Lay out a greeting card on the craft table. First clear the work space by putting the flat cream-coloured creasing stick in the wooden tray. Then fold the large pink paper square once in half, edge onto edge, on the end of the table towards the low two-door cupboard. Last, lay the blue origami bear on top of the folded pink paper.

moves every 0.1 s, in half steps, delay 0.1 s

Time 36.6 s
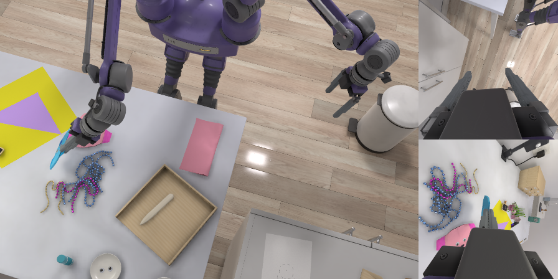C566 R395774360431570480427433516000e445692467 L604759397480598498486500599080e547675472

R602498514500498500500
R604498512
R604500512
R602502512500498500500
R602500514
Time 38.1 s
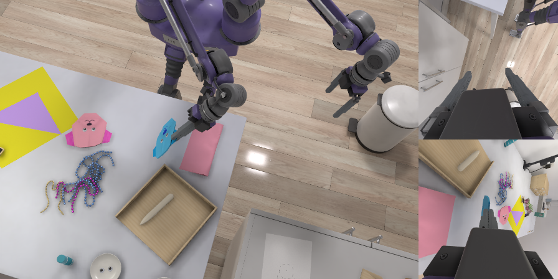C566 R481773371432570476427433512000e473693469 L604759397480598497486500599080e547675472

R592518513
R581526511
R561526506
R540520505
R519512502
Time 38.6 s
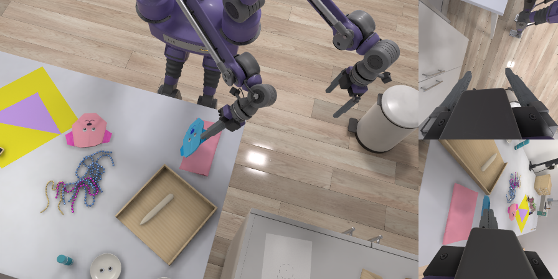C566 R502779374432570476427433511000e484701466 L604759397480598497486500599080e547675472

R504504501500498498500
hold
hold
R500516500
R504534499
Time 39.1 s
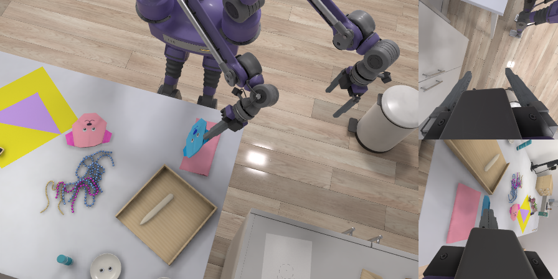C566 R503780374433570476426433511000e485702466 L604759397480598497486500599080e547675472

R517540496501500504500
R532538494500500508500
R540538494500500510500
R540540494503500512500
R537544493503500512500
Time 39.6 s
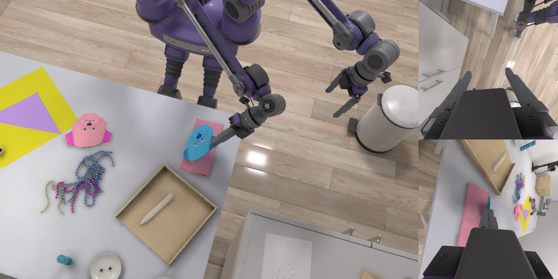C566 R510791373429566476430429511000e492711462 L604759397480598497486500599080e547675472

R534546494500500510500
R526546496500500510500
R520546497502500510500
R514542499502500508500
R510536500501500506500
